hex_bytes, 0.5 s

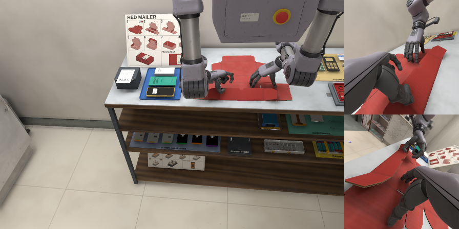R 390 973 1129, -3 100 2, -99 -3 10, 96, tips 15 -13 122, 26 105 124, 5 106 125, -16 107 121, -40 103 103. L 199 952 1114, 48 87 -7, -66 31 -69, 28, tips 23 -17 107, 24 -76 110, 5 -44 74, -11 -40 66, -27 -38 60. Base. Camera 987, -6 71 70, 100 9 0

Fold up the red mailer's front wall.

8008008008008008000008067BE7E5800800800800800800800800800800800800800800800800800800B887C57E17F8800800800800800800800800800800800800800800800
